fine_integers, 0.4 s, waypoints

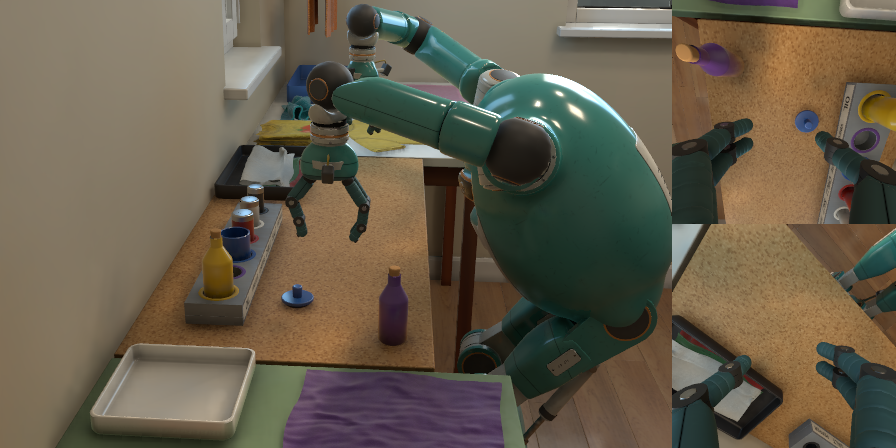R 412 -195 156, 0 0 -100, -75 66 0, 71, tips 0 -45 146, 12 43 147, -12 43 147. L 386 456 152, 1 0 -100, 100 7 1, 68, tips 0 43 145, 12 -42 146, -12 -42 146. Base. Camera 189 1698 663, 14 -92 -37, -99 -15 0
41226,-19531,15615,13016,-28575,45,7115,0,-4485,14567,1152,4332,14687,-1151,4347,14687,38604,45591,15200,21364,22969,117,6796,0,4324,14513,1151,-4172,14632,-1152,-4191,14638,0,0,0

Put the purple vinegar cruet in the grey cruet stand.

41225,-19525,15644,13015,-28572,61,7121,0,-4474,14564,1151,4348,14684,-1152,4367,14683,27348,52946,13987,21369,22979,90,6833,0,4367,14515,1152,-4258,14634,-1152,-4227,14640,-2,4,0
